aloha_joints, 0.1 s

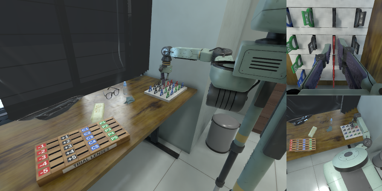R joints 85 101 -93 80 -79 89 -90, 645 -419 66, 0 0 -100, 100 -10 0, 15. Torso joints 579. Base. Camera 237 523 451, 49 -75 -44, -83 -55 2
[1.487, 1.763, -1.631, 1.399, -1.372, 1.549, -1.568, 0.13, 0.579, 0.000, 0.000, 0.000]

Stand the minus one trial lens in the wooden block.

[1.488, 1.760, -1.633, 1.402, -1.375, 1.545, -1.566, 0.00, 0.579, 0.000, 0.000, 0.000]
